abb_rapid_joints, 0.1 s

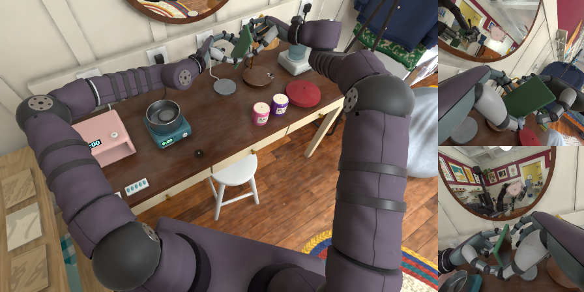R joints -16 58 -18 65 -98 -57 123, 761 105 318, -25 80 -55, 87 43 23, 56, tips 15 -8 140, 15 92 140, 6 35 80, -9 32 71, -22 32 62. L joints 55 60 61 94 125 16 -132, 756 134 291, 48 -84 -26, -87 -42 -25, 64, tips 14 -2 140, 24 -80 141, 6 -81 140, -9 -37 57, -23 -36 52. Torso joints 528. Camera 43 19 779, 53 13 -84, 24 -97 0
T_ROB_R: MoveAbsJ [-15.8,58.3,-18.3,64.8,-97.8,-57.1,123.0], vmax, fine, tool0;
T_ROB_R: g_MoveTo 56.2;
T_ROB_R: Set_thumb [15.4,-7.6,139.8];
T_ROB_R: Set_index [15.0,92.1,140.4];
T_ROB_R: Set_middle [6.3,35.0,80.4];
T_ROB_R: Set_ring [-8.8,32.1,70.6];
T_ROB_R: Set_little [-22.1,31.5,62.3];
T_ROB_L: MoveAbsJ [55.2,60.2,60.8,94.1,124.8,16.1,-132.2], vmax, fine, tool0;
T_ROB_L: g_MoveTo 63.9;
T_ROB_L: Set_thumb [14.2,-1.5,139.8];
T_ROB_L: Set_index [24.0,-80.4,140.7];
T_ROB_L: Set_middle [6.1,-80.5,140.2];
T_ROB_L: Set_ring [-9.0,-36.5,57.3];
T_ROB_L: Set_little [-23.2,-35.7,52.1];
Set_torso [527.6];

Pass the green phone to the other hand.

T_ROB_R: MoveAbsJ [-15.9,58.3,-18.2,65.1,-97.6,-56.8,122.6], vmax, fine, tool0;
T_ROB_R: g_MoveTo 50.5;
T_ROB_R: Set_thumb [15.4,-3.6,139.8];
T_ROB_R: Set_index [15.0,87.1,140.4];
T_ROB_R: Set_middle [6.3,35.1,80.5];
T_ROB_R: Set_ring [-8.8,32.2,70.6];
T_ROB_R: Set_little [-22.1,31.6,62.2];
T_ROB_L: g_MoveTo 49.3;
T_ROB_L: Set_thumb [16.6,-30.1,136.8];
T_ROB_L: Set_index [22.7,-64.5,137.7];
T_ROB_L: Set_middle [5.8,-66.9,136.9];
T_ROB_L: Set_ring [-9.0,-36.6,57.2];
T_ROB_L: Set_little [-23.2,-35.8,52.2];
